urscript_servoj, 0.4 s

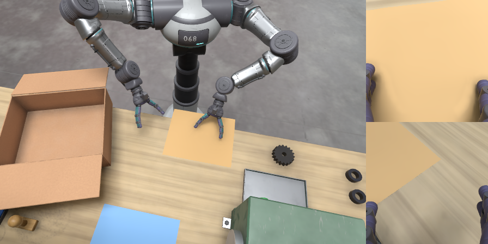R joints 139 43 12 129 -6 22 26, 373 -171 68, 68 37 -64, 57 -81 13, 83, tips 0 -50 96, 8 49 97, -8 49 97. L joints 96 29 57 111 22 44 0, 407 32 11, 67 -37 -64, -52 -85 -6, 83, tips 0 50 96, 8 -49 97, -8 -50 96. Torso joints 341. Camera 794 -112 743, -51 6 -86, 9 100 2
servoj([2.4343, 0.7472, 0.2106, 2.2452, -0.1048, 0.3873, 0.4485]) # right
rq_move(0) # right
set_thumb([0.000, -0.050, 0.096]) # right
set_index([0.008, 0.049, 0.097]) # right
set_middle([-0.008, 0.049, 0.097]) # right
servoj([1.6754, 0.5093, 1.0005, 1.9403, 0.3795, 0.7727, -0.0044]) # left
rq_move(0) # left
set_thumb([0.000, 0.050, 0.096]) # left
set_index([0.008, -0.049, 0.097]) # left
set_middle([-0.008, -0.050, 0.096]) # left
set_torso([0.341])

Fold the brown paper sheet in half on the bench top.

servoj([2.3695, 0.7225, 0.2543, 2.2289, -0.1029, 0.4240, 0.4576]) # right
servoj([1.7041, 0.5229, 0.9944, 1.9672, 0.4016, 0.7770, -0.0121]) # left
rq_move(17) # left
set_thumb([0.000, 0.044, 0.097]) # left
set_index([0.008, -0.044, 0.097]) # left
set_middle([-0.008, -0.043, 0.097]) # left
